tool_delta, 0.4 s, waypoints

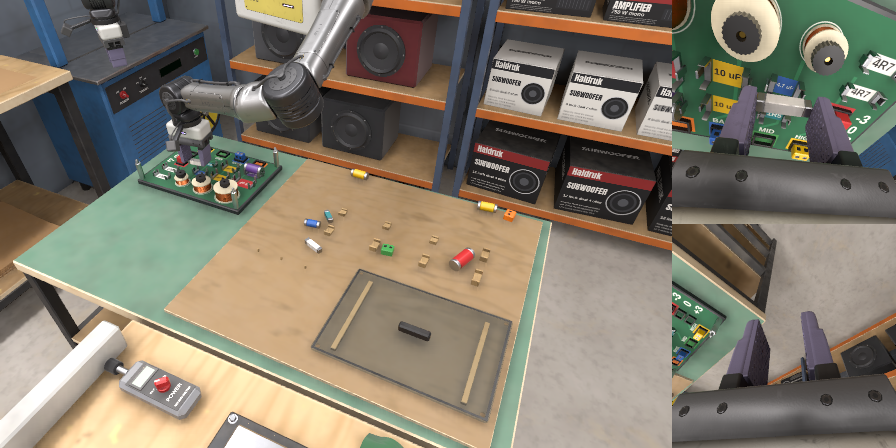R -620 516 1303, 0 100 0, -52 0 86, 32. L -369 670 1037, 0 100 0, -95 0 30, 47. Base. Camera 744, 0 66 75, 100 0 0

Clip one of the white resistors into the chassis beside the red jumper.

R500500500500500500500 L498583499500500513490 B500500500
